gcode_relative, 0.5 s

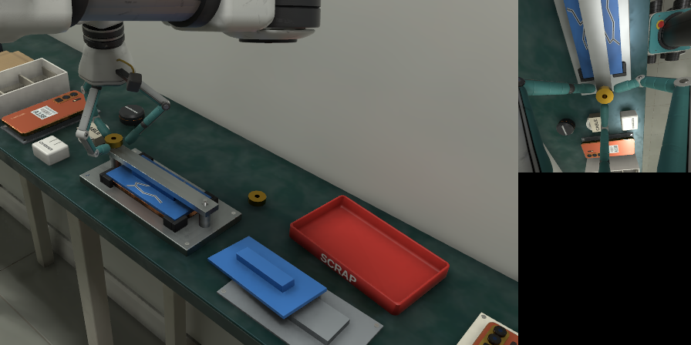R 445 112 39, 0 0 -100, -80 60 0, 35, tips 0 -24 167, 21 12 167, -21 12 167. Base. Camera -36 -615 623, 62 53 -58, 68 -73 6

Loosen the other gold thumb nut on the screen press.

G91 G1 X0.0 Y0.1 Z-0.4 A0.0 B0.2 C-59.5 S35.2
